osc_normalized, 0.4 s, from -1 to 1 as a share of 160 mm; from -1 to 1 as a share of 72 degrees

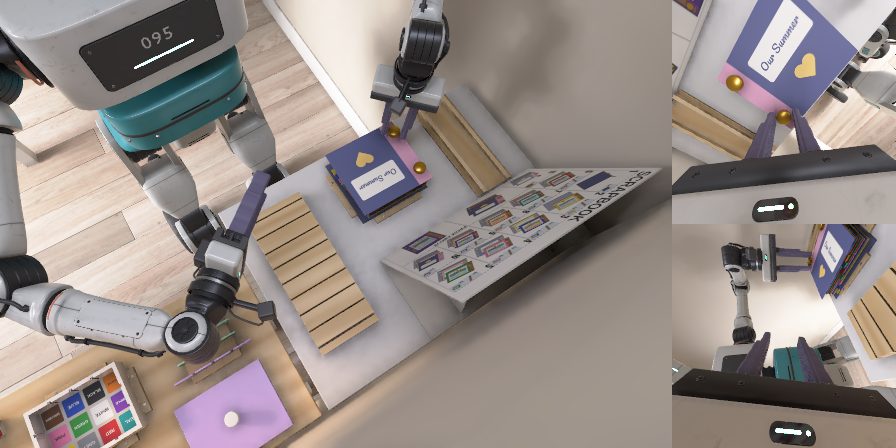R 371 17 214, -62 76 -18, -1 -24 -97, 50. L 349 352 72, 0 0 -100, -75 -66 0, 32. Base. Camera 664 -62 859, -25 22 -94, 57 82 4

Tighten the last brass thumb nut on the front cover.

[0.000, 0.000, 0.000, 0.000, 0.000, 0.000, 0.22, 0.000, -0.004, -0.005, -0.001, 0.000, 0.711, 0.50, 0.000, 0.000, 0.000]
